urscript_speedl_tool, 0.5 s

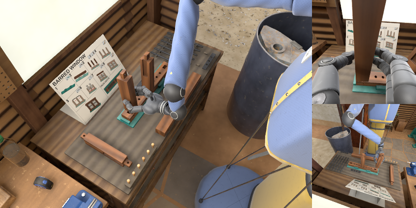R -123 1008 711, -84 28 47, 50 1 87, 38, tips 0 -31 176, 15 29 178, -15 29 178. Base. Camera 1239, 0 83 56, 100 0 0

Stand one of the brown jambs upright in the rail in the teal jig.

speedl(in_tool([-0.015, 0.010, -0.001, -0.04, 0.08, -0.01]), a=5)
rq_move(216)
set_thumb([0.000, 0.000, 0.000])
set_index([0.000, 0.000, 0.000])
set_middle([0.000, 0.000, 0.000])
set_base([0.000, 0.000, 0.000])
